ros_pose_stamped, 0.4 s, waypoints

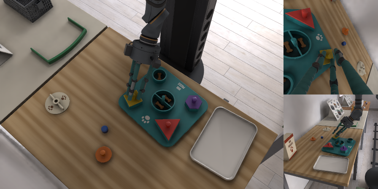R 542 171 67, 66 17 -73, 71 18 68, 35. Camera 894 525 996, -35 -31 -88, -63 78 -2
pose: {position: {x: 0.5423, y: 0.1711, z: 0.0674}, orientation: {x: 0.572, y: 0.734, z: 0.289, w: 0.225}}
gripper: {position: 0.0346}

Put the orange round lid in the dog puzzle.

pose: {position: {x: 0.5414, y: 0.1715, z: 0.1000}, orientation: {x: 0.514, y: 0.776, z: 0.306, w: 0.200}}
